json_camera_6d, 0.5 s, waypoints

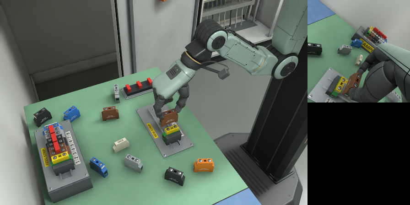R 48 27 912, -1 69 72, -91 30 -30, 23, tips 20 28 148, 20 85 150, 8 54 76, -13 52 68. Base. Camera 794, 0 -70 -72
{"arm": {"position": [0.048, 0.027, 0.912], "rotation": [0.420, 0.659, -0.624, -0.908, 0.295, -0.299], "gripper": 0.023, "thumb": [0.020, 0.028, 0.148], "index": [0.020, 0.085, 0.150], "middle": [0.008, 0.054, 0.076], "ring": [-0.013, 0.052, 0.068]}, "base": [0.000, 0.000, 0.000]}

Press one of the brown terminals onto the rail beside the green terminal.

{"arm": {"position": [0.044, 0.051, 0.933], "rotation": [0.436, 0.647, -0.625, -0.898, 0.365, -0.248], "gripper": 0.007, "thumb": [0.021, 0.050, 0.143], "index": [0.023, 0.063, 0.144], "middle": [0.008, 0.054, 0.076], "ring": [-0.013, 0.052, 0.068]}, "base": [0.000, 0.000, 0.000]}
